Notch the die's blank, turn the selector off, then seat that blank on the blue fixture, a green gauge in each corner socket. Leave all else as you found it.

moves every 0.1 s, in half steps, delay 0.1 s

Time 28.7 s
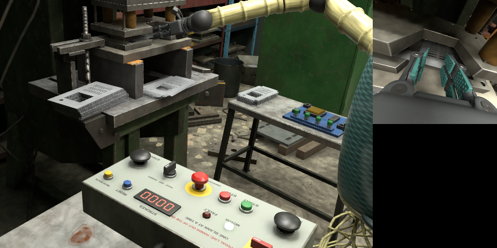C524 R481583663424535554558500582037e641532633

hold
hold
hold
hold
hold
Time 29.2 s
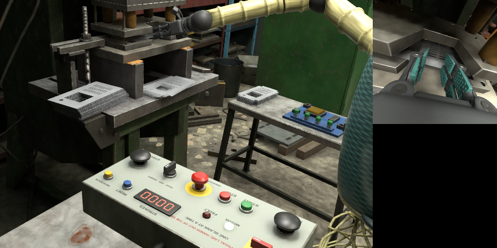C524 R481583663424535554558500582037e641532633

hold
hold
hold
hold
hold
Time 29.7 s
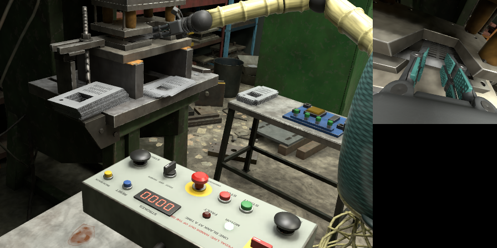C524 R481583663424535554558500582037e641532633

hold
hold
hold
hold
hold
